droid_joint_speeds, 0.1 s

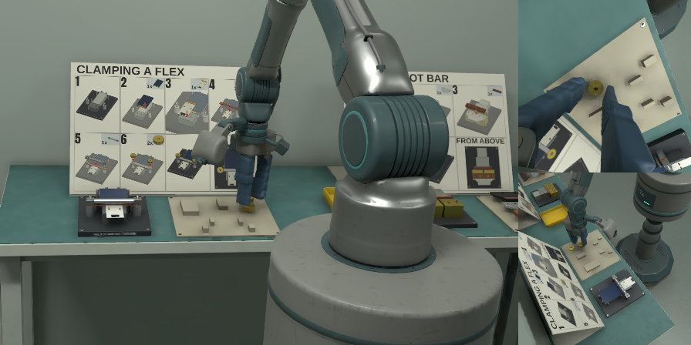R joints -6 51 97 4 34 -35, 596 66 39, -3 4 -100, -59 80 5, 32. Torso joints 286. Camera -1053 498 727, 90 -25 -34, -24 -97 7

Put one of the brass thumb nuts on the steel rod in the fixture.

[0.00, 0.10, -0.03, 0.01, -0.07, -0.01, 0.64, 0.000]
